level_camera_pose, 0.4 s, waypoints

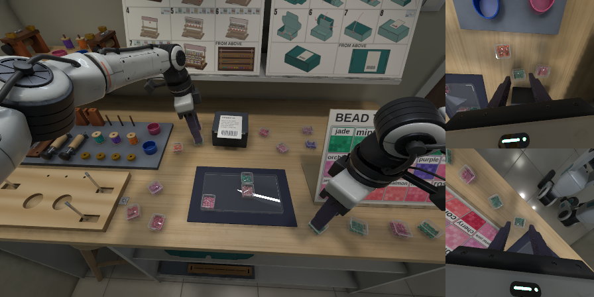R 234 414 184, 0 100 0, -84 0 -54, 51. L -88 440 493, 17 99 3, -15 0 99, 51. Base. Camera 482, 0 72 69, 100 0 0
R559604296500600500416500446051 L478610373517599503485500599051 B500500500

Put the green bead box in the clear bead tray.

R559604296500600499416500446051 L478613373517599503485500599034
